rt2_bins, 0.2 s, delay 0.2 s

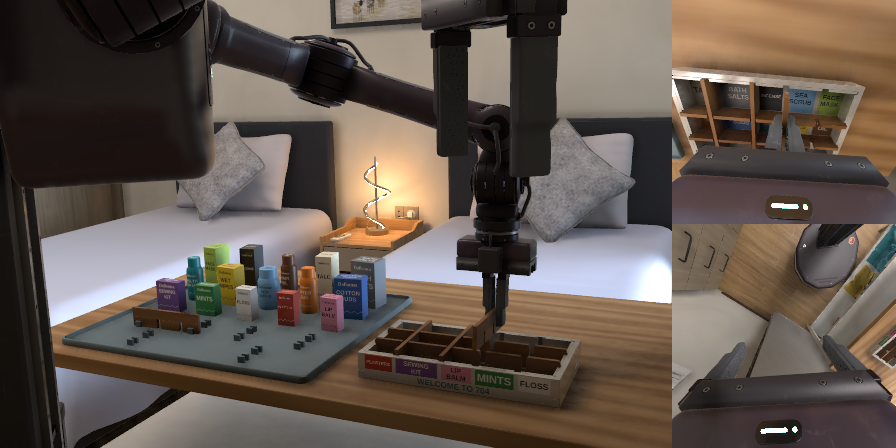R 290 -386 404, 0 0 -100, 0 100 0, 110. L 554 213 81, -3 -3 -100, 78 -62 -1, 5. Base. Camera 105 -828 448, 19 96 -19, 98 -20 -4

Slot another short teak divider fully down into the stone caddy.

0 128 128 128 128 128 128 0 128 128 128 128 128 128 255 128 128 128
